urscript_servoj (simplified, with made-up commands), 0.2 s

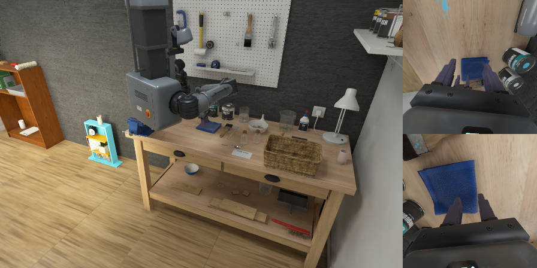R joints 95 0 -110 92 -66 -7 70, 455 73 958, 20 8 -98, -91 -36 -22, 38. L joints 126 50 -118 133 -74 6 90, 404 230 1106, 20 0 -98, 97 17 19, 62. Torso joints 471. Base. Camera -691 -1138 1812, 59 64 -50, 74 -67 0
right: servoj([1.6629, -0.0052, -1.9192, 1.6061, -1.1501, -0.1264, 1.2297])
right: rq_move(151)
left: servoj([2.2050, 0.8757, -2.0534, 2.3250, -1.2851, 0.1070, 1.5698])
left: rq_move(86)
set_torso([0.471])
set_base([0.000, 0.000, 0.0000])

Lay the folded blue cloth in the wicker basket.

right: servoj([1.5998, -0.0407, -1.9533, 1.5351, -1.1182, -0.1637, 1.2223])
set_base([0.000, 0.000, 0.0001])
